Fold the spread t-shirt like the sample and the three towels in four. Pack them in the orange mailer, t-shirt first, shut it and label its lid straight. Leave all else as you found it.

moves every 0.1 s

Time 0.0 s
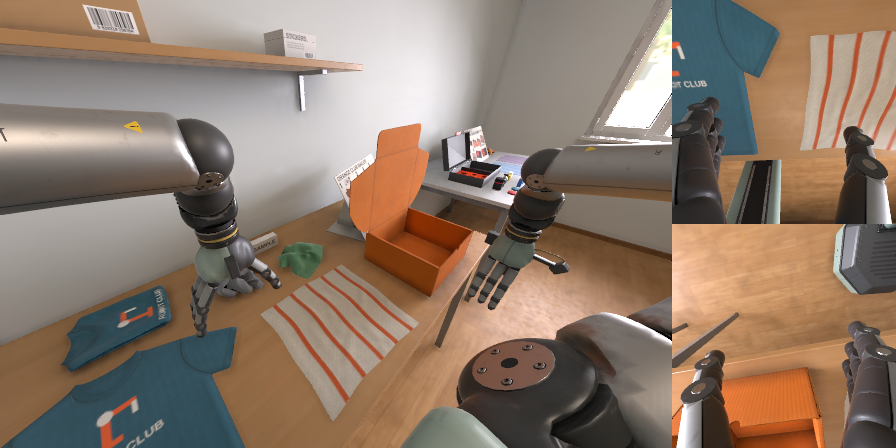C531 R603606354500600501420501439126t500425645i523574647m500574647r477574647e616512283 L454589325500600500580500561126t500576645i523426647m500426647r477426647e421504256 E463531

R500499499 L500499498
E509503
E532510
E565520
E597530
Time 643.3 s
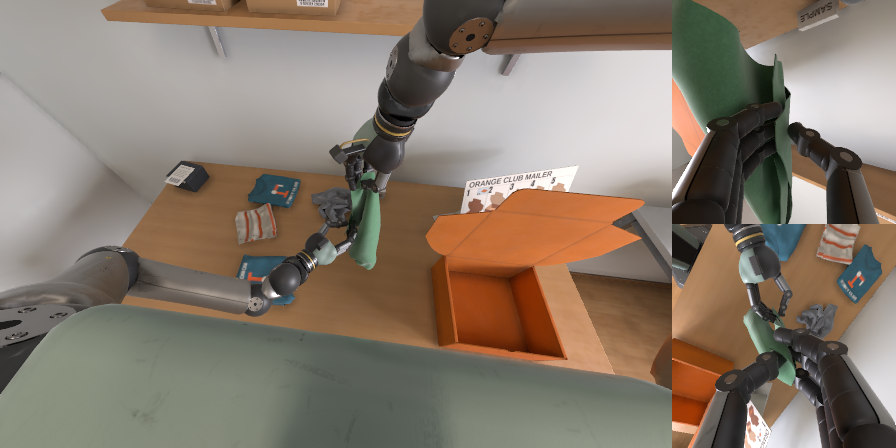C557 R514587334481597516450476583000t500496644i523499645m500510650r477499645e596506296 L509641337568514572431478569005t500512645i523490647m500490647r477490647e391603288 E507557

L500499498t500496500i500505500m500505500r500505500
L500498499t500496500i500505500m500505500r500505500
L499497501t500496500i500505500m500505500r500505500
Lt500495500i500505500m500506500r500505500
Lt500494500i500505500m500507499r500505500
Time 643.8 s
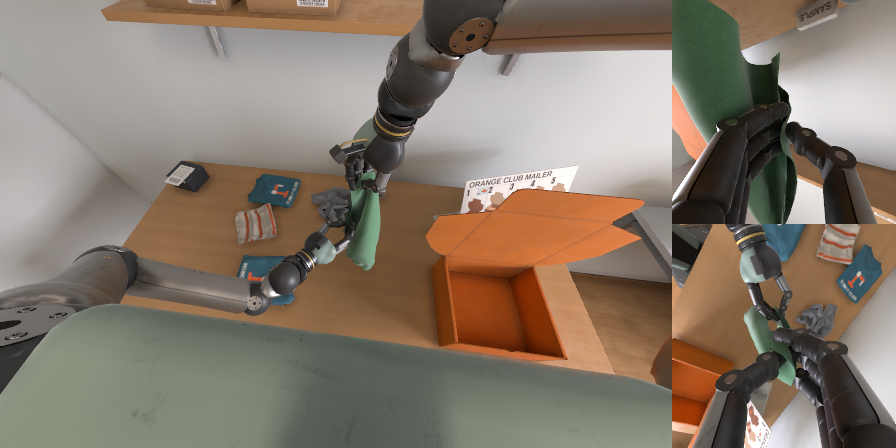C557 R514587334481597516450476583000t500496644i523499645m500510650r477499645e596506296 L508641338568514572431478569000t500510646i523496647m500493648r477497647e390603288 E507557

Li500504500
Lt500495498i500502499r500502499
Lt500490495i500504498m500510496r500504498
Lt500487493i500505497m500512495r500505497
Lt500487494i500505498
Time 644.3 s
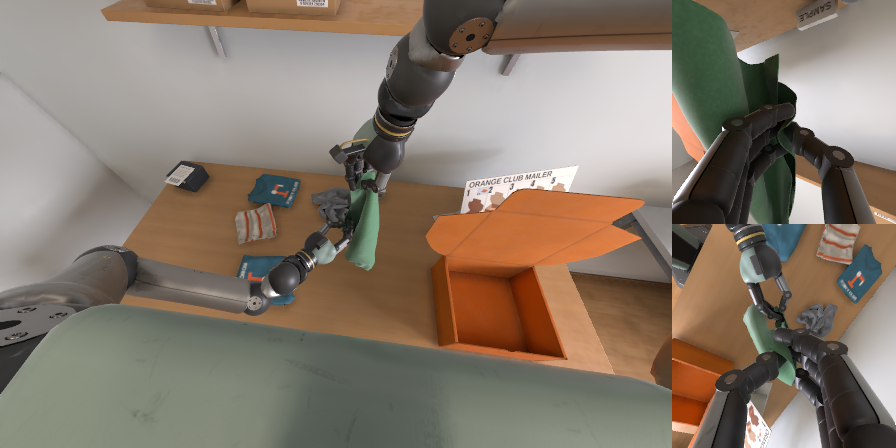C557 R514587334481597516450476583000t500496644i523499645m500510650r477499645e596506296 L508641338568514572431478569000t500508646i523502645m500493649r477503645e390603288 E507557

Lr500503499
hold
hold
hold
hold
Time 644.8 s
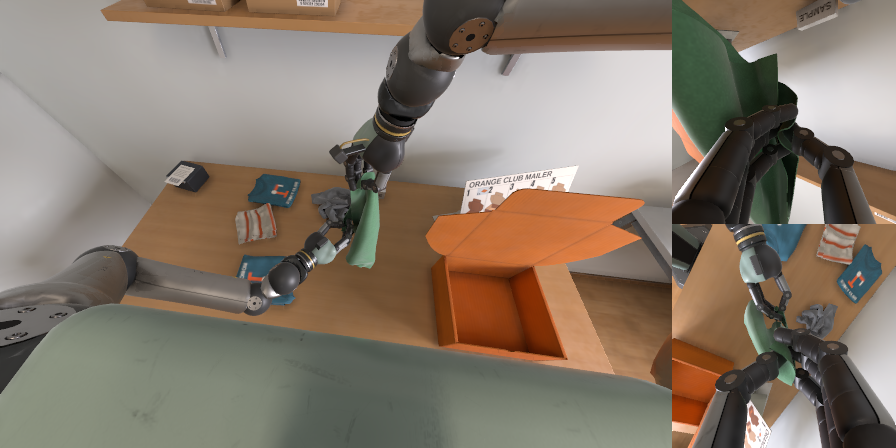C557 R514587334481597516450476583000t500496644i523499645m500510650r477499645e596506296 L508641338568514572431478569000t500508646i523505644m500493649r477504645e390603288 E507557

hold
hold
hold
hold
hold
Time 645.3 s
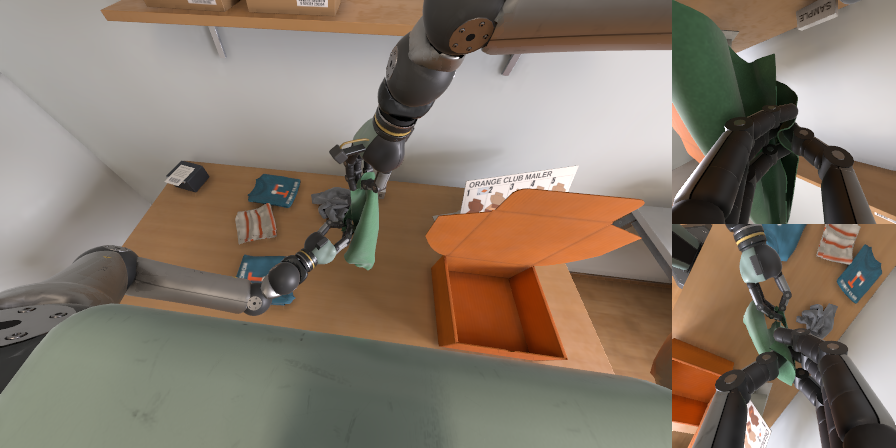C557 R514587334481597516450476583000t500496644i523499645m500510650r477499645e596506296 L508641338568514572431478569000t500508646i523505644m500493649r477504644e390603288 E507557

hold
hold
hold
hold
hold
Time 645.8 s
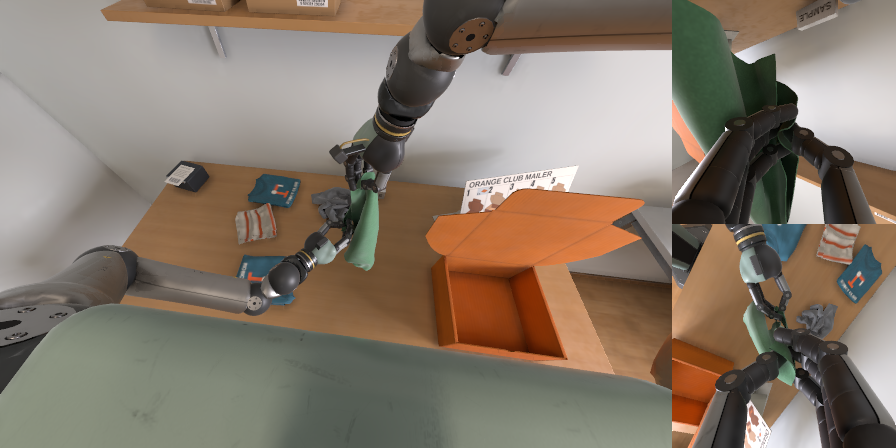C557 R514587334481597516450476583000t500496644i523499645m500510650r477499645e596506296 L508641338568514572431478569000t500508646i523505644m500493649r477504644e390603288 E507557

hold
hold
hold
hold
hold
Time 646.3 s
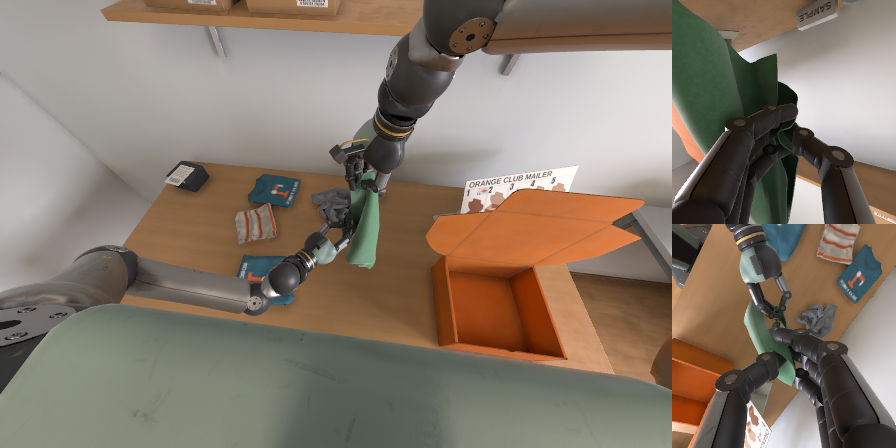C557 R514587334481597516450476583000t500496644i523499645m500510650r477499645e596506296 L508641338568514572431478569000t500508646i523505644m500493649r477504644e390603288 E507557

hold
hold
L500499499
R501499499500497500500 L497499499500501500500
R501500499501494499500 L495498499498502500500
R501500498502491498500 L492498499496503500500
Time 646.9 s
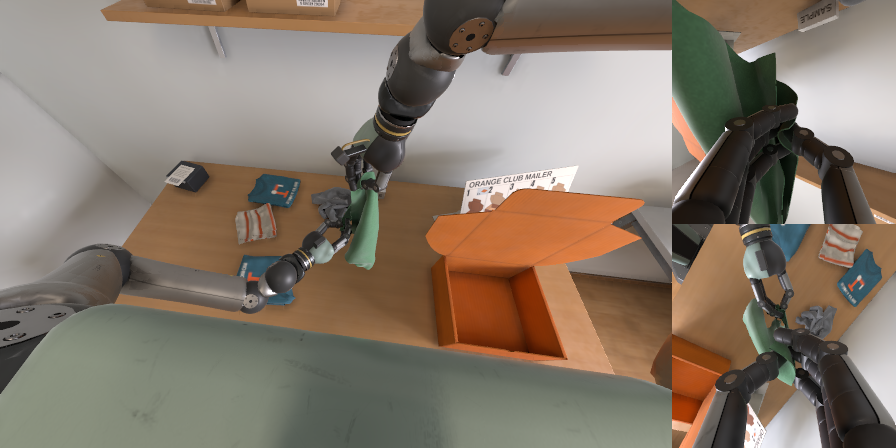C557 R515587334481597516444476580000t500496644i523499645m500510650r477499645e596506296 L507640338569516571432480571000t500508646i523505644m500493649r477504645e388601288 E507557

R501500497502488497500 L490497500496503500500
R502500497502487496500 L488496499495504500500
R503501498502486496500 L487496499494504500500
R503501497502485497500 L487495499495504501500
R503501497503484497500 L488495499495505501500
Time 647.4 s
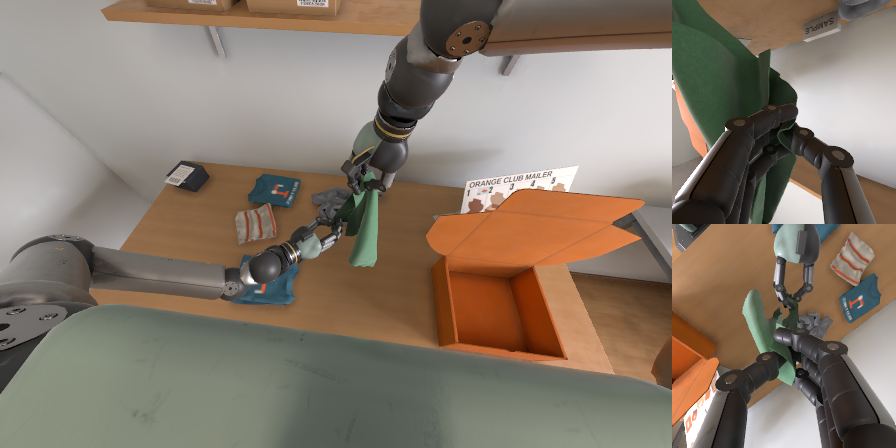C557 R516588333484597515424478561000t500496644i523499645m500510650r477499645e596505296 L500639338574523564438486577000t500508646i523505644m500493649r477504645e380591287 E507557

R504501497503484496500e498495498 L489495499494505500500
R504502497502485496500e498495498 L489495498494505500500
R504502497502485497500e499497498 L489494498494505500500
R505501497503485497500 L489494498494504501500
R505502496502485496500 L490494498495505502500
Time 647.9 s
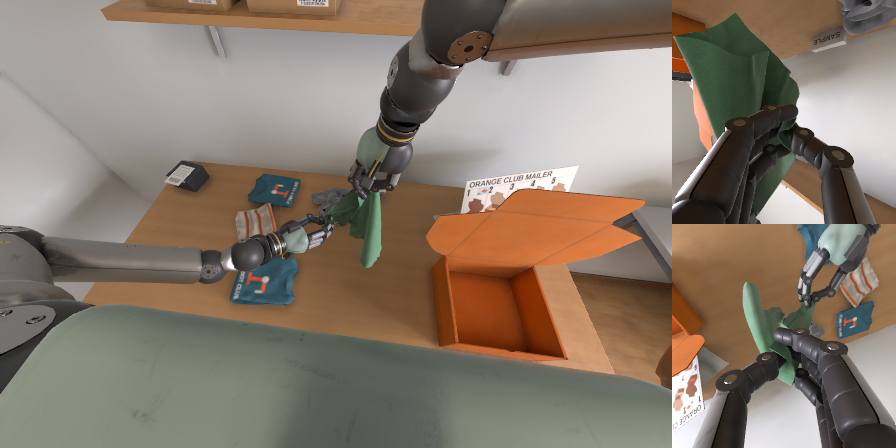C557 R518589332485598515409481538000t500496644i523499645m500510650r477499645e595503294 L494637337578529555444494583000t500508646i523505644m500493649r477504645e372579285 E507557

R505502496502484496500 L491493497496505504500
R505502497502485496500 L491493497496506506500
R506503496501485496500 L491492497497506507500
R507504496501485496500 L492490497498506508500
R507504496501485496500 L492490497498507508500
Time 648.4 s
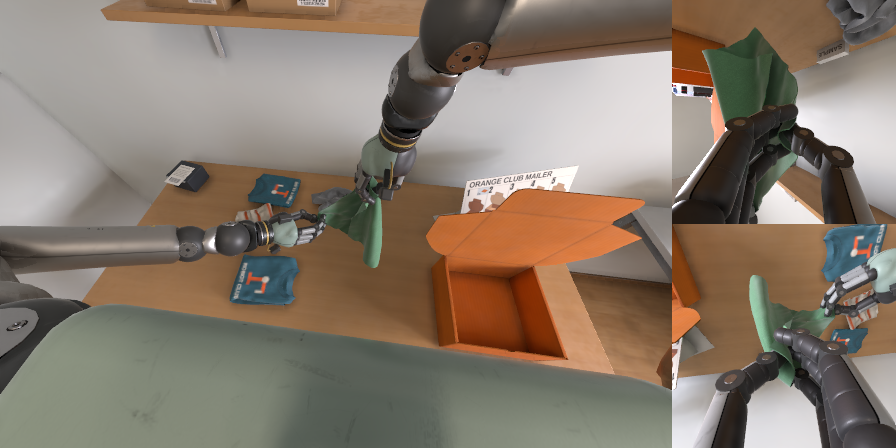C557 R520591331489598514401488506000t500496644i523499645m500510650r477499645e595502294 L488632336579543543455494589000t500507646i523505644m500493649r477505645e367569282 E507557

R507504495501485496500 L492490497497507508500
R507504495501484496500 L492490496497506508500
R508504495501484496500e499496498 L493489496497506508500
R508505495501485496500 L493489496497507508500
R508505494502485496500 L494489496498507508500
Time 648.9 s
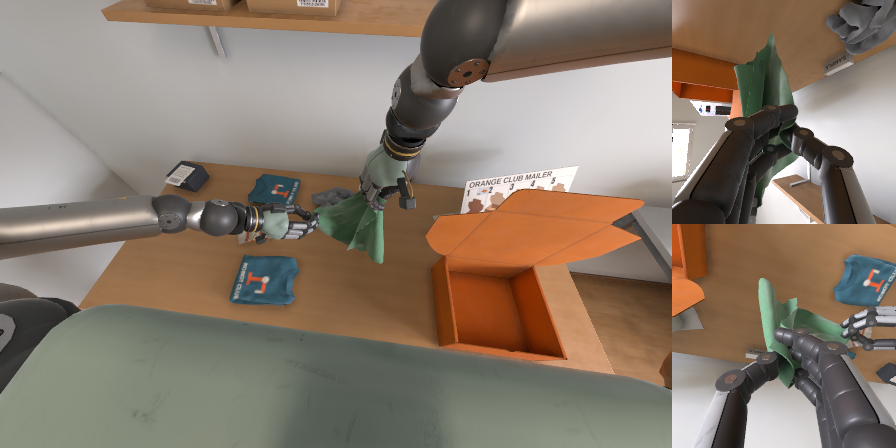C557 R524594329493599513402495479000t500496644i523499645m500510650r477499645e595501293 L484628334577555532466493594000t500507646i523505644m500492649r477505644e364561280 E507557

R509505494502485495500 L495489496498506508500
R509505495501485495500 L496488496497506508500
R508505495501485496500 L496489496497506508500
R508505495500485496500 L498489496498507509500
R508505494499484496500 L499489495499507509500e507489515
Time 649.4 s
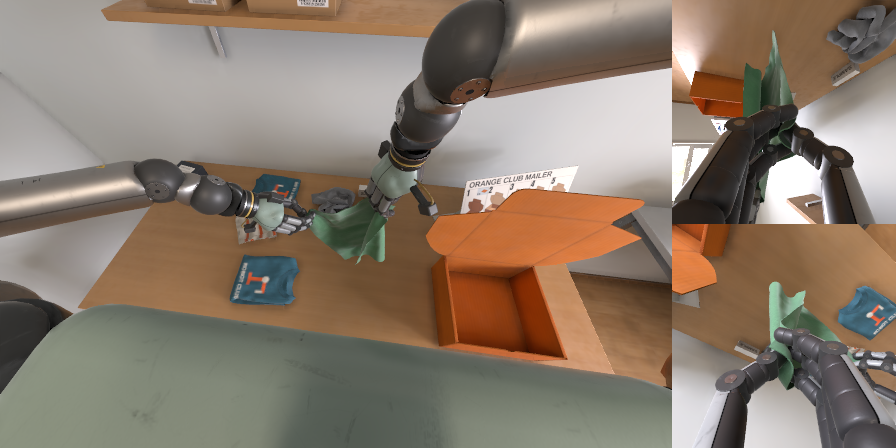C557 R528597327497599514414505450000t500496644i523499645m500510650r477499645e595501293 L481622332570569520480492598000t500507646i523505644m500492649r477505644e365556283 E507557

R508505494499484496500 L499488495500507509500
R508506494499485495500e496497500 L499488495500506510500
R508506493499485495500e495497500 L499488495500506510500
R508506492499485495500e497499501 L499488495500507510500
R509506493499485496500e498500501 L499488495500507510500
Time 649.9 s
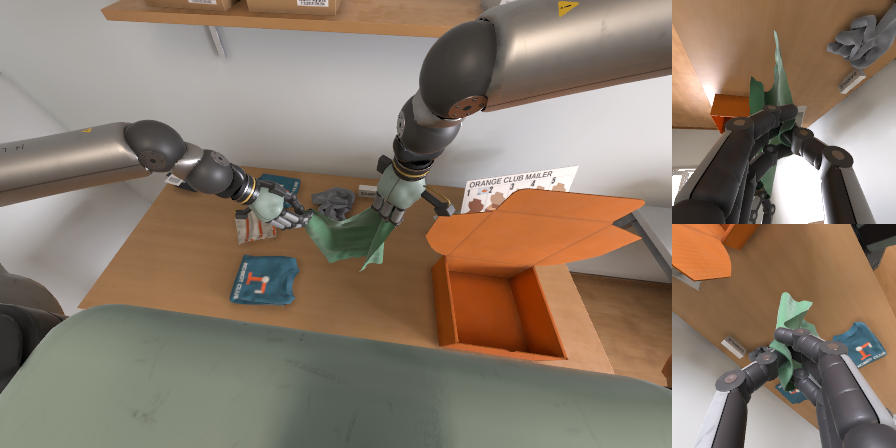C557 R532601324503599512433510426000t500496644i523499645m500510650r477499645e594500292 L479616330558580512494490599000t500507646i523505644m500492649r477505644e369550290 E507557

R509506494499485496500 L500487495500506510500
R509506494499485495500 L500488495500506510500
R509506493499485495500 L501488496500506510500
R508505494499485495500 L501489497500506510500
R508505495498485495500 L501490497501506510500
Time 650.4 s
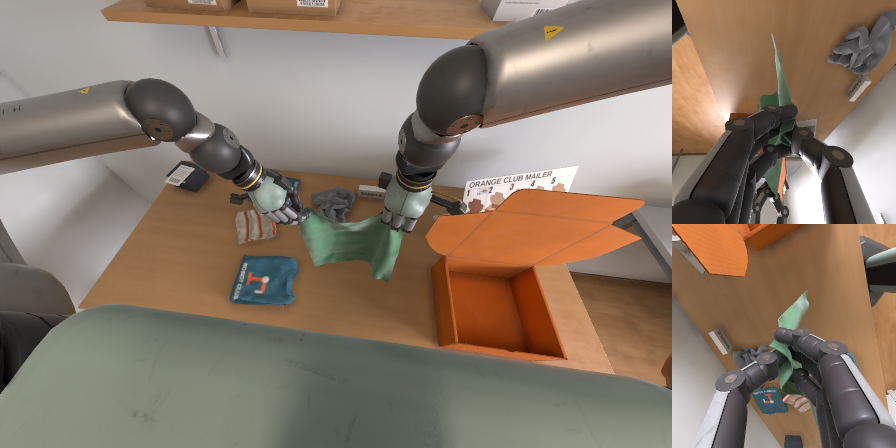C557 R536605321509599511458514410000t500496644i523499645m500510650r477499645e593499293 L478611328544590507507489599000t500507646i523505644m500492649r477505644e376544300 E507557

R508504496498485496500 L501490497501505510500
R508503497498485496500 L502491498500503510500
R508502497497487496500 L503492499500501509500e520483517
R507502498497488496500e493497501 L503494498501500508500e518482513
R505501498498491496500 L501495498501500507500e515483510
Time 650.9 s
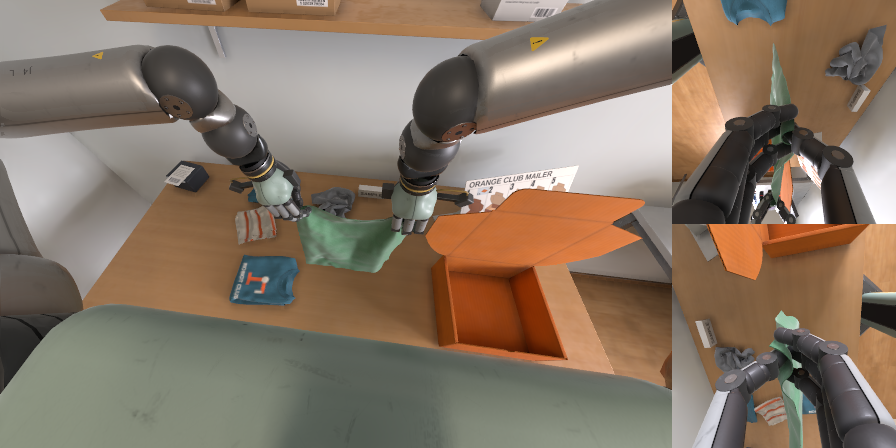C557 R540606320514599509483511402000t500496644i523499645m500510650r477499645e591498293 L478607328529596506512490599000t500507646i523505644m500492649r477505644e385535308 E507557

R503500498499494497500 L501496498501500505500e512486507
R501500498499497499500
hold
hold
R501500499
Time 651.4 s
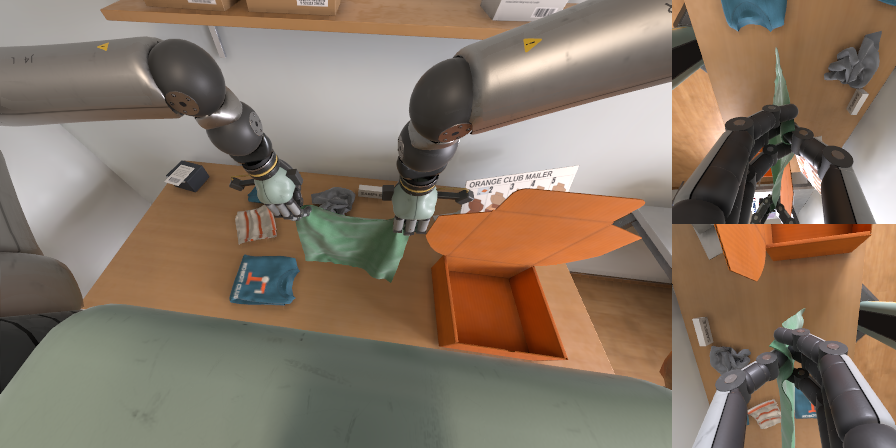C557 R541606320515598508487510401000t500496644i523499645m500510650r477499645e590498293 L478607328525596507513490599000t500507646i523505644m500492649r477505644e388531310 E507557

hold
hold
hold
L500499499
hold
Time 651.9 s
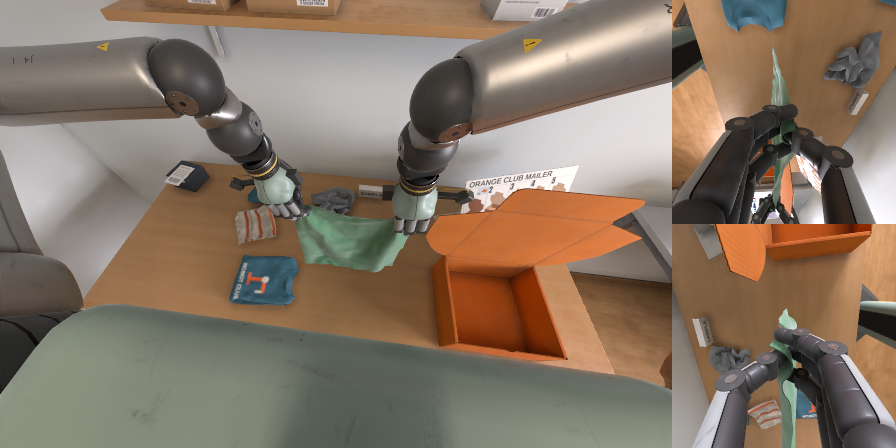C557 R541607320515598508487510401000t500496644i523499645m500510650r477499645e590498293 L478606328526596507513490599000t500507646i523505644m500492649r477505644e388531310 E507557

hold
hold
hold
hold
hold
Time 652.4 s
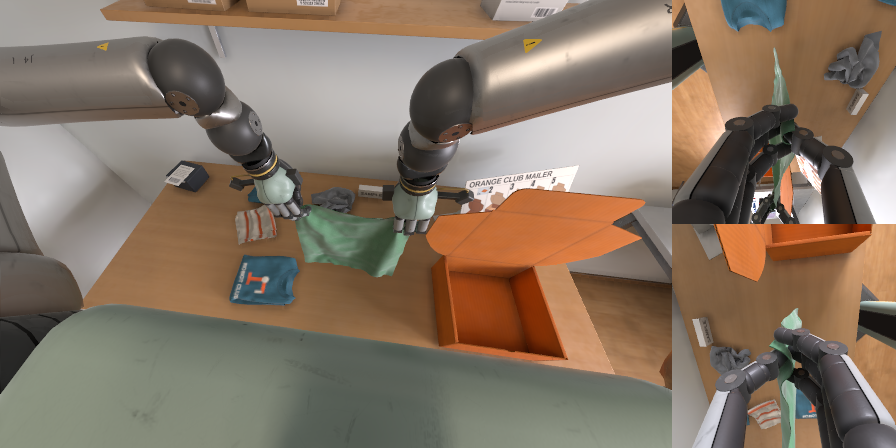C557 R541607320515598508487510401000t500496644i523499645m500510650r477499645e590498293 L478606328526596507513490599000t500507646i523505644m500492649r477505644e388531310 E507557

hold
hold
hold
hold
hold
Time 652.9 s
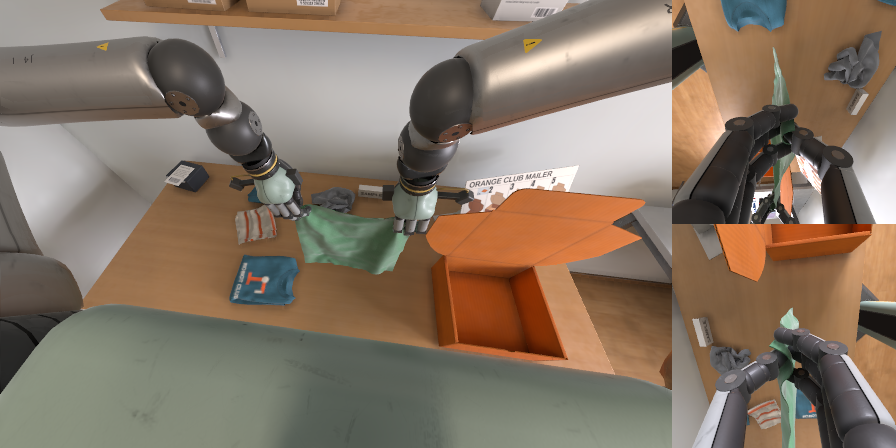C557 R541607320515598508487510401000t500496644i523499645m500510650r477499645e590498293 L478606328526596507513490599000t500507646i523505644m500492649r477505644e388531310 E507557

hold
hold
hold
hold
hold
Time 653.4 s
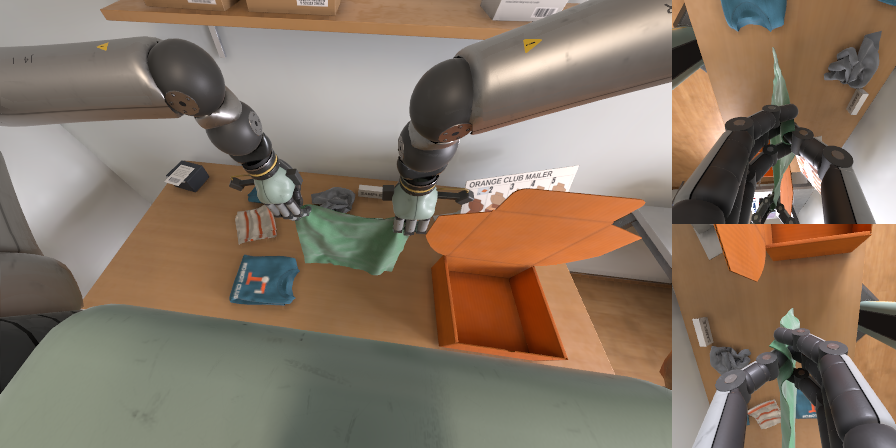C557 R541607320515598508487510401000t500496644i523499645m500510650r477499645e590498293 L478606328526596507513490599000t500507646i523505644m500492649r477505644e388531310 E507557

hold
hold
hold
hold
hold
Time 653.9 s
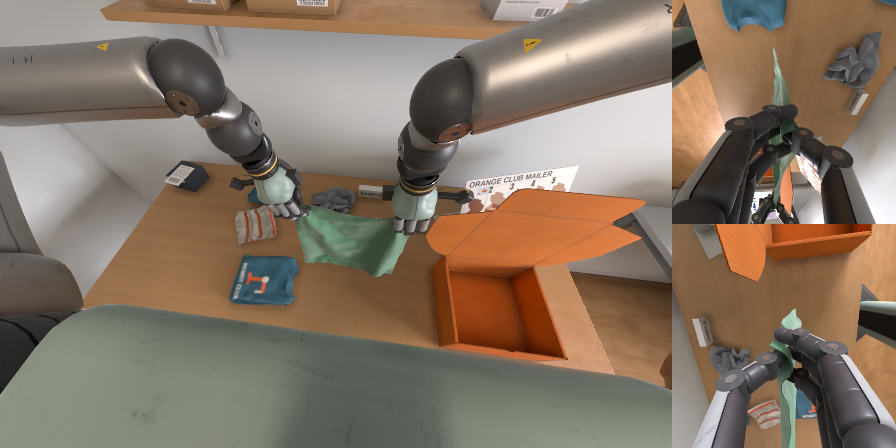C557 R541607320515598508487510401000t500496644i523499645m500510650r477499645e590498293 L478606328526596507513490599000t500507646i523505644m500492649r477505644e388531310 E507557

hold
hold
hold
hold
hold
hold
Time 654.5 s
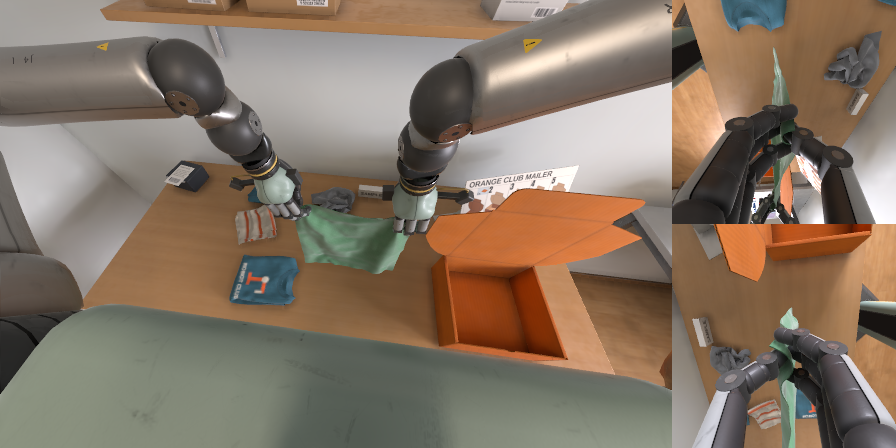C557 R541607320515598508487510401000t500496644i523499645m500510650r477499645e590498293 L478606328526596507513490599000t500507646i523505644m500492649r477505644e388531310 E507557

hold
B495499500
B485496500
B472493500
B460490500
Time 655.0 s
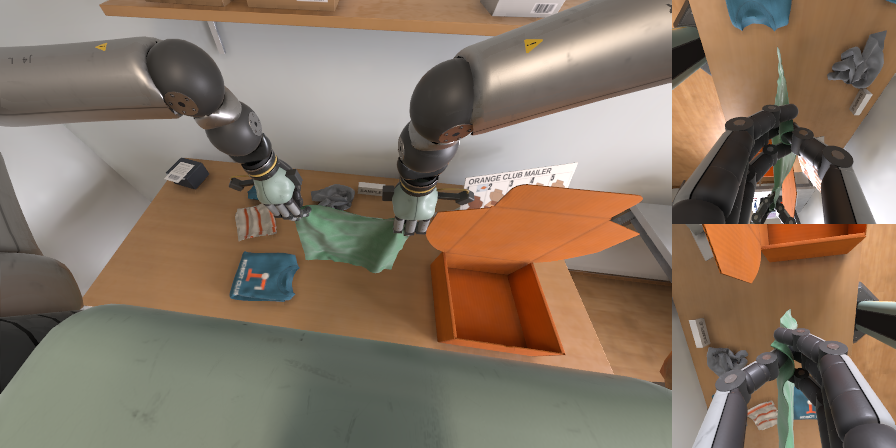C558 R541607319515599508487510401000t500496644i523499645m500510650r477499645e590497290 L478607327526596506513490599000t500507646i523505644m500492649r477505644e388531306 E507557

B450488500
B443486500
B441485499
B442485499
B447486500
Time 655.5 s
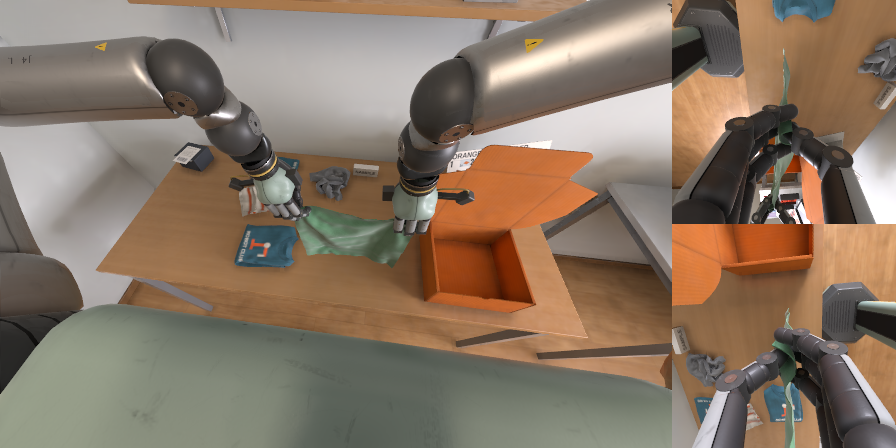C557 R541606320515598509487511401000t500496644i523499645m500510650r477499645e590498294 L478606328526596507513489599000t500507646i523505644m500492649r477505644e388531311 E507557

B454488500
B463491500
B474494500
B487497500
hold
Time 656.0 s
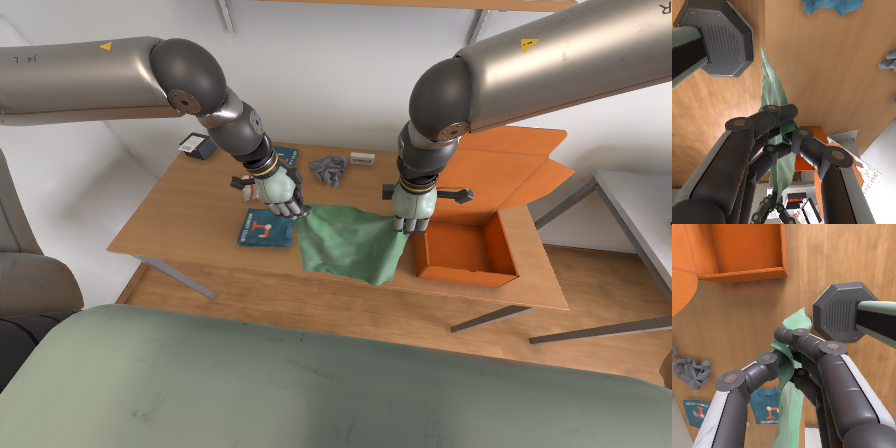C557 R541606321515598509487511401000t500496644i523499645m500510650r477499645e589498295 L478606329525596507513489599000t500507646i523505644m500492649r477505644e388531312 E507557

hold
hold
hold
hold
hold
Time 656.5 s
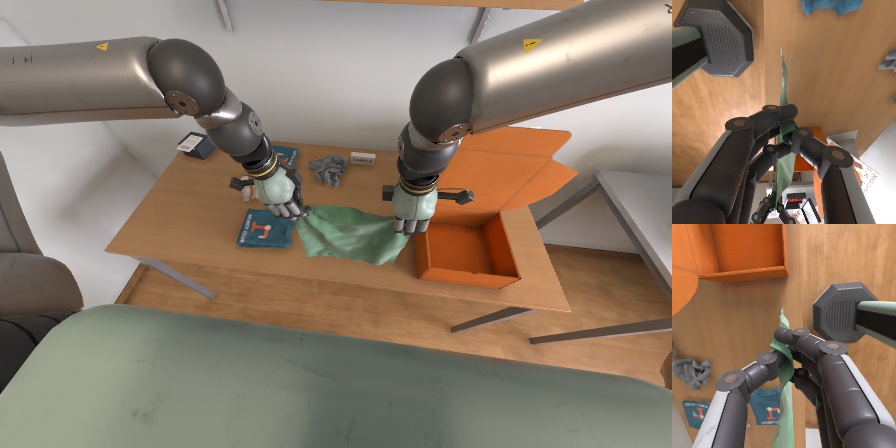C557 R541607320515599508487510401000t500496644i523499645m500510650r477499645e590498292 L478607328526596507513490599000t500507646i523505644m500492649r477505644e388531308 E507557

hold
hold
hold
hold
hold
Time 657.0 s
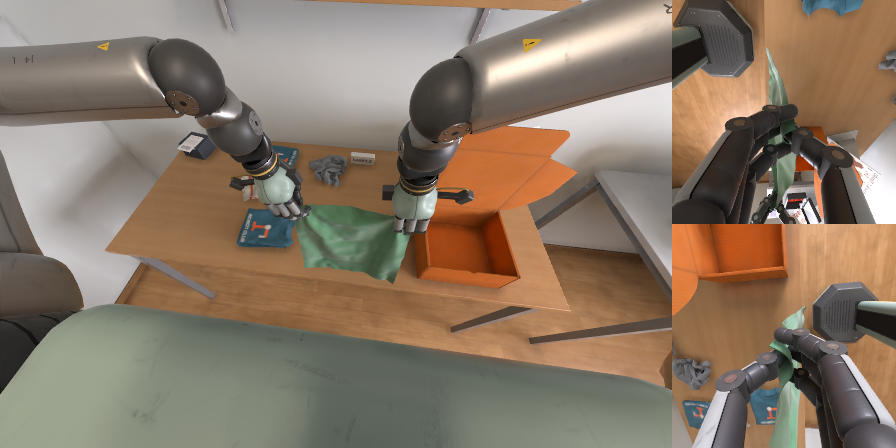C557 R541607320515599508487510401000t500496644i523499645m500510650r477499645e590498293 L478607328526596507513490599000t500507646i523505644m500492649r477505644e388531309 E507557

hold
hold
hold
hold
hold
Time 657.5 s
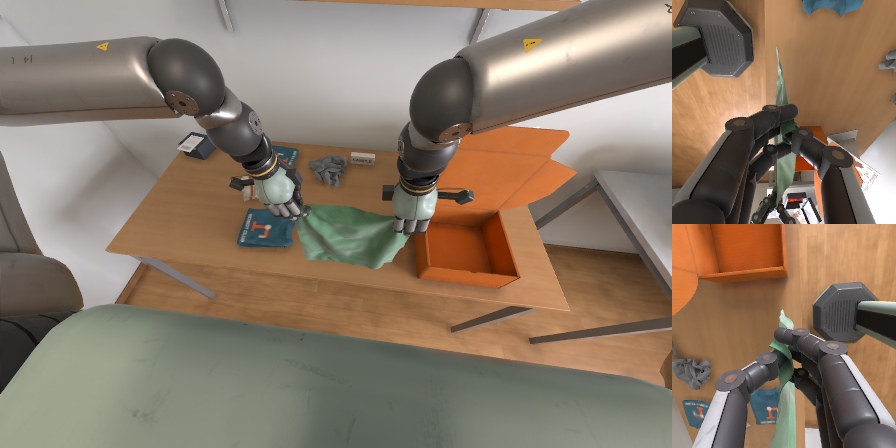C557 R541606320515598508487510401000t500496644i523499645m500510650r477499645e590498293 L478606328526596507513489599000t500507646i523505644m500492649r477505644e388531310 E507557

hold
hold
hold
hold
hold
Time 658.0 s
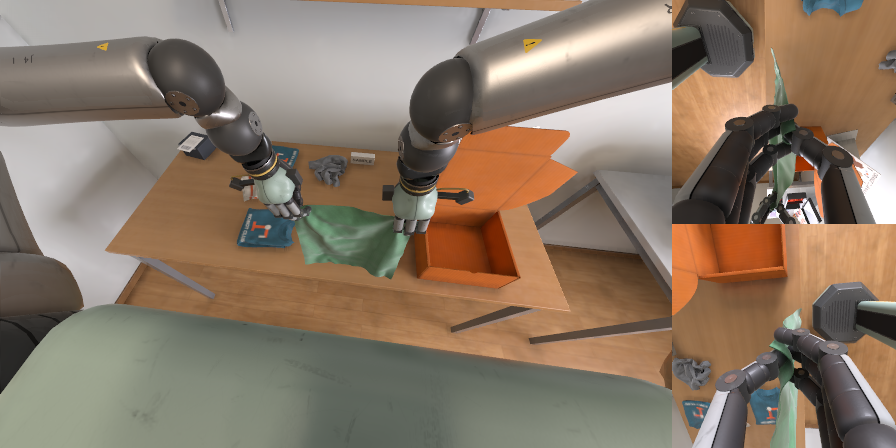C557 R541607320515598508487510401000t500496644i523499645m500510650r477499645e590498293 L478606328526596507513490599000t500507646i523505644m500492649r477505644e388531310 E507557

hold
hold
hold
hold
hold
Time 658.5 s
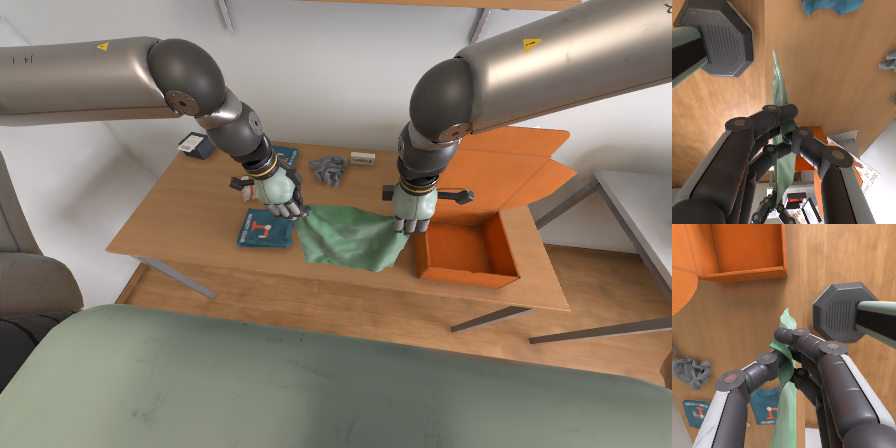C557 R541607320515598508487510401000t500496644i523499645m500510650r477499645e590498293 L478606328526596507513490599000t500507646i523505644m500492649r477505644e388531310 E507557

hold
hold
hold
hold
hold
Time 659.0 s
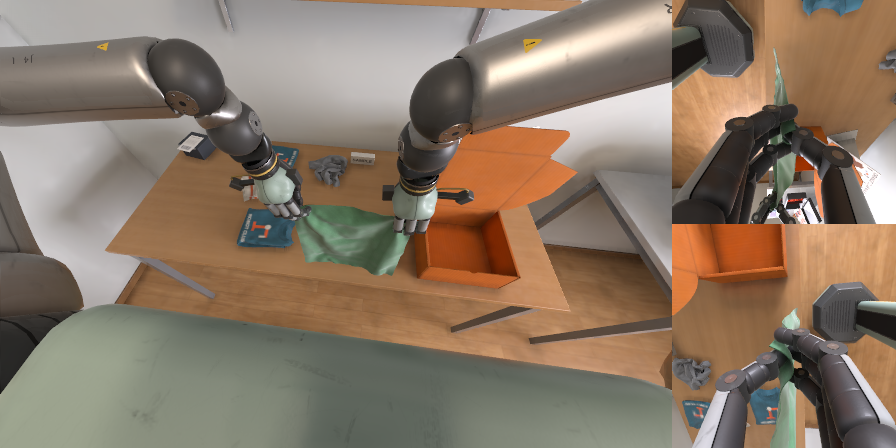C557 R541607320515598508487510401000t500496644i523499645m500510650r477499645e590498293 L478606328526596507513490599000t500507646i523505644m500492649r477505644e388531310 E507557

hold
hold
hold
hold
hold
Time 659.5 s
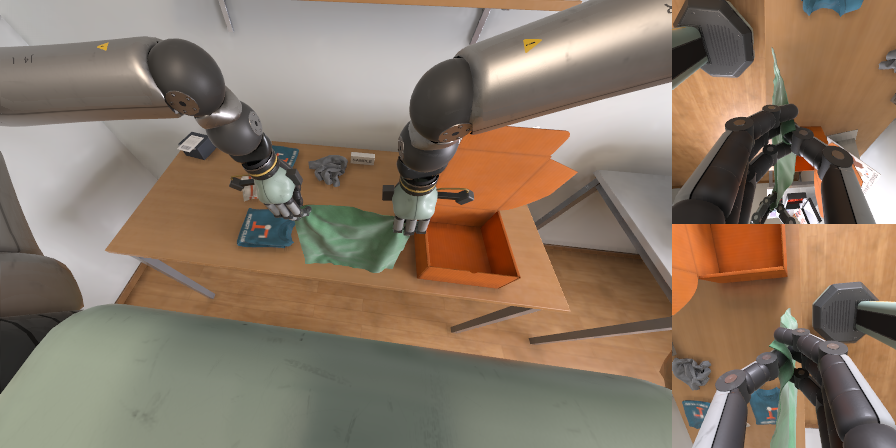C557 R541607320515598508487510401000t500496644i523499645m500510650r477499645e590498293 L478606328526596507513490599000t500507646i523505644m500492649r477505644e388531310 E507557

hold
hold
hold
hold
hold
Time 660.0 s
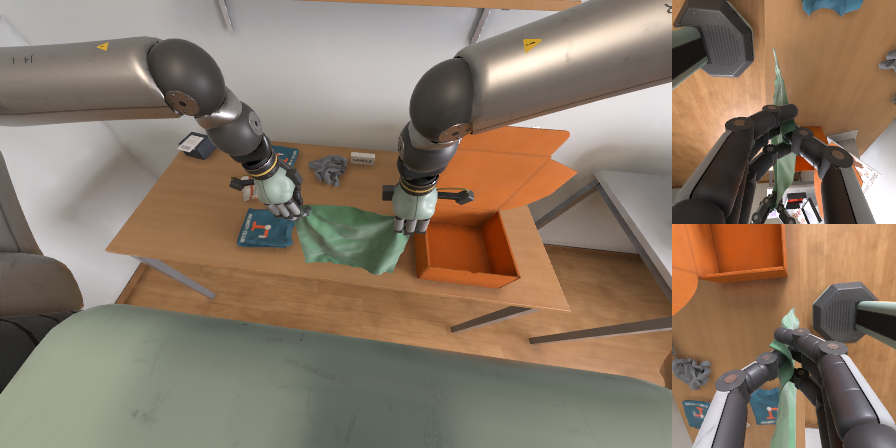C557 R541607320515598508487510401000t500496644i523499645m500510650r477499645e590498293 L478606328526596507513490599000t500507646i523505644m500492649r477505644e388531310 E507557

hold
hold
hold
R501503498e500505501 L501503498e501505501
R501511498e500513501 L501511498e501513501
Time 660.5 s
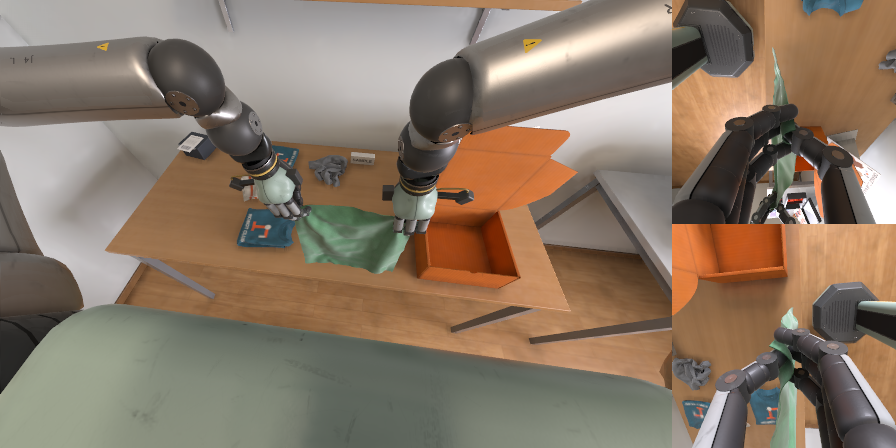C557 R541607320515598508487510401000t500496644i523499645m500510650r477499645e590498293 L478607328526596507513489599000t500507646i523505644m500492649r477505644e388531310 E507557

R501520499e499520502 L500520499e501520501
R500524499e499523503 L500524499e500522501
R500523499e499523503 L500523499e501522501
R501519499e500521501 L501519499e501520501
R501513498e501517498 L501513498e501517500
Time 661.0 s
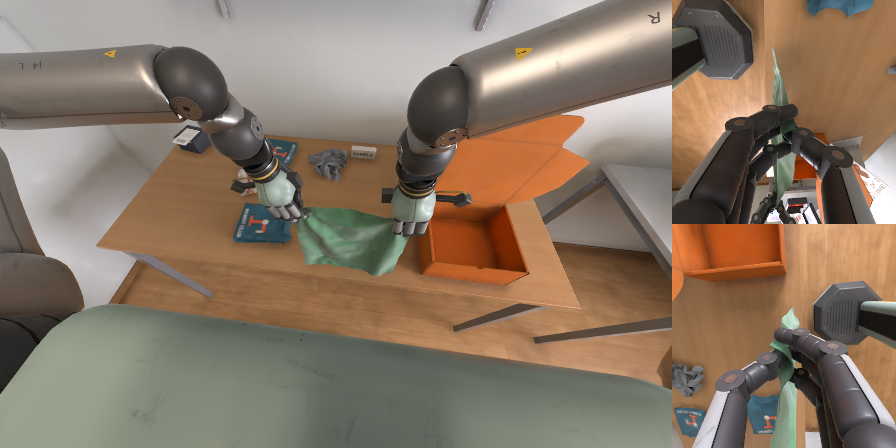C557 R541608320515598508487510401000t500496644i523499645m500510650r477499645e590499294 L478608328526596507513490599000t500507646i523505644m500492649r477505644e388532310 E507557

R501506498e501511497 L501506498e500511499
hold
hold
R500500499
hold
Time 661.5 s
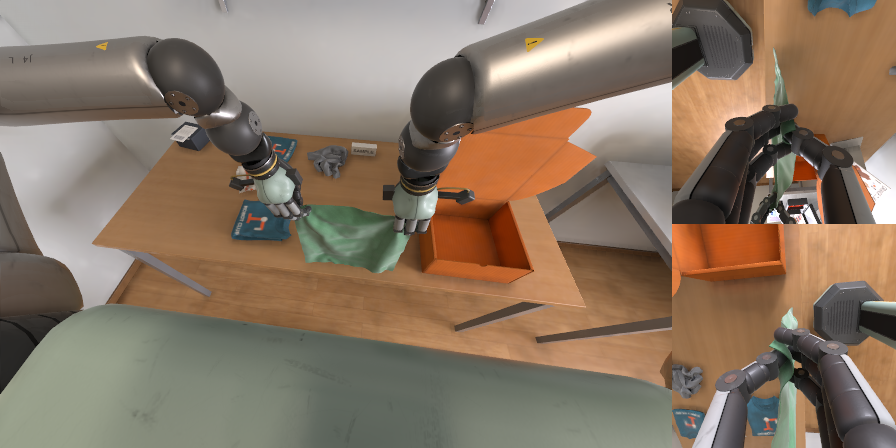C557 R541606320515598508487510401000t500496644i523499645m500510650r477499645e590498293 L478606328526596507513489599000t500507646i523505644m500492649r477505644e388531310 E507557

hold
hold
hold
hold
R498499498 L497499499
R496499498 L494499499e495496495
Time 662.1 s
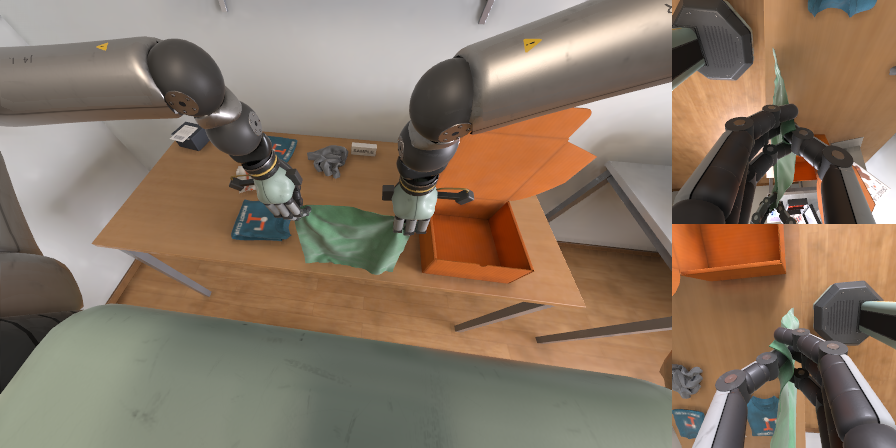C557 R540606320515598508487510401000t500496644i523499645m500510650r477499645e589498293 L478606328525596507513490599000t500507646i523505644m500492649r477505644e387531309 E507557

R494500499 L490499499e493495492
R492500499 L488499499e492496491
R491499498 L486499499500500501500
R490499498 L485499499
R490500499 L485500499
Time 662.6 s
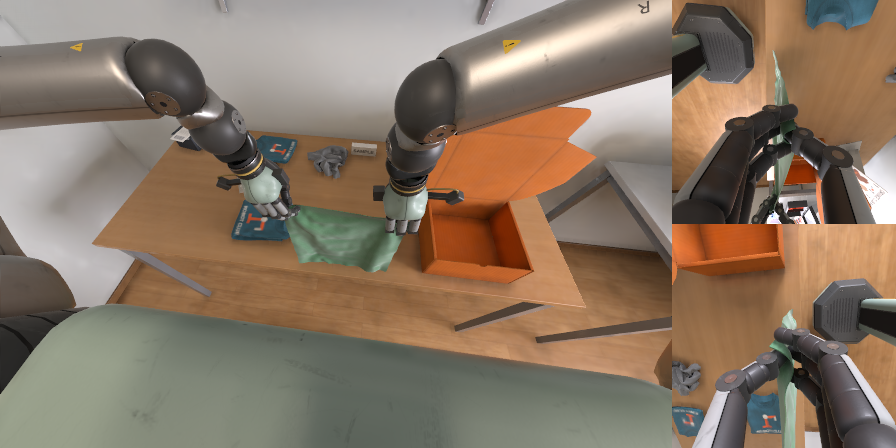C557 R536607320515598508487510401000t500496644i523499645m500510650r477499645e586498295 L471607328525597507513490599000t500507646i523505644m500492649r477505644e382530304 E507557

R491500499 L485500499
R491499499 L485499499500500501500
R492499498 L487499499
R495500498 L491499499
R498500498 L493499499
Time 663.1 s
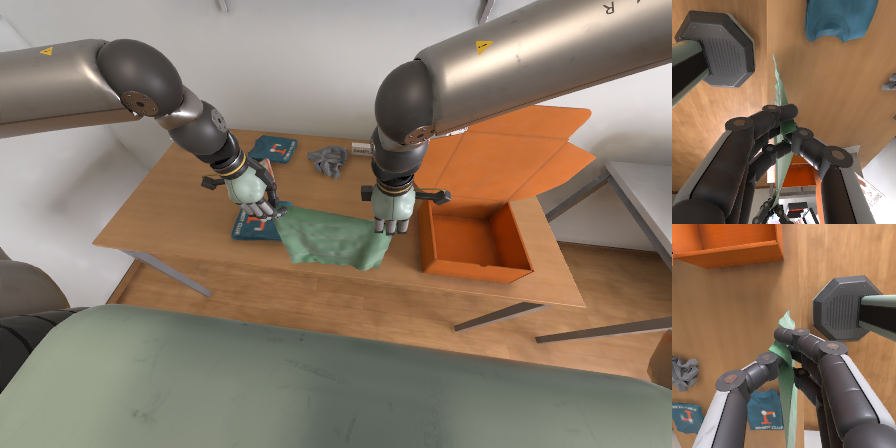C557 R531607320515598508487510401000t500496644i523499645m500510650r477500645e581498297 L464607329524597507513490599000t500507646i523505644m500492649r477504645e377532299 E507557

R501499498500499500500
hold
R503500498
L500500499500499501500
hold
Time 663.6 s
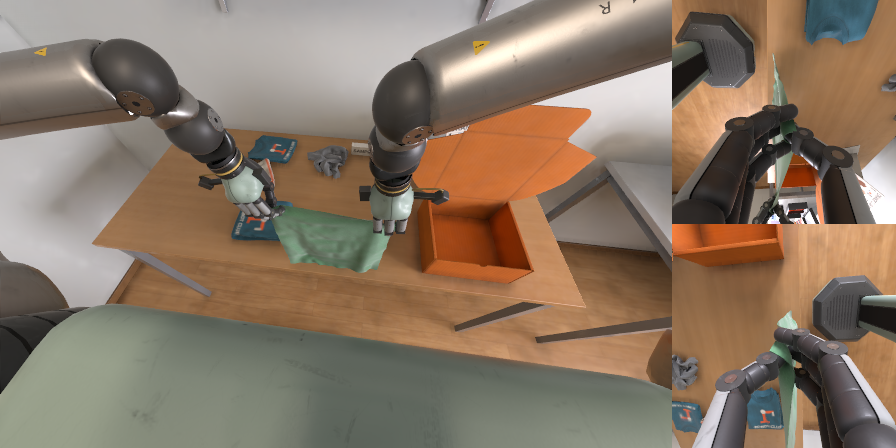C557 R530607320515598508488510401000t500496644i523499645m500510650r477501645e581498297 L462607329524597507513490599000t500507646i523505644m500492649r477503645e377532298 E507557

hold
hold
hold
hold
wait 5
R503503501 L501502502501500501500
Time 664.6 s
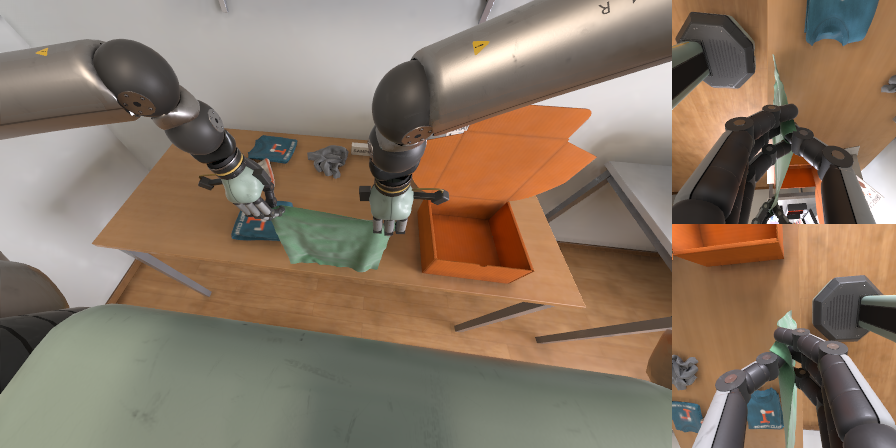C557 R530607320515598509488510401000t500496644i523499645m500510650r477501645e581498297 L462607329524597507512490599000t500507646i523505644m500492649r477503645e377532298 E507557

R503507504501500500500 L501506505
R504511508 L501511508502499501500
R504513511501501500500 L502513510502499501500
R504514513 L502514513501500501500
R505514515501500500500 L502514516
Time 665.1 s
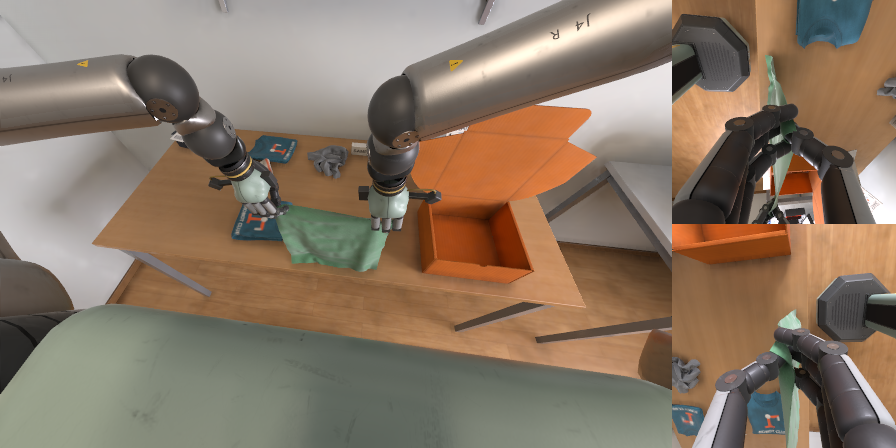C557 R531613326515598509487511401000t500496644i523499645m500510650r477501645e579502300 L463613334523597509512488599000t500507646i523505644m500492649r477503645e379534302 E507557

R505514516 L503514517e510502510
R505514517e495510507 L503514518
R505515517e494510507 L502514517
R505515516 L502514516
R505515516 L502515516
